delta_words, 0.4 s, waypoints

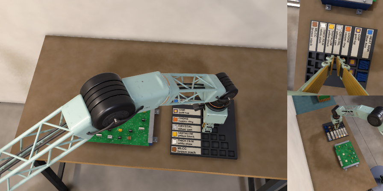R 272 1321 587, 0 100 0, 8 0 100, 11. Base. Camera 2223, -1 87 49, 100 1 0

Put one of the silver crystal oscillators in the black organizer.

R down 1 open 15 B500500500
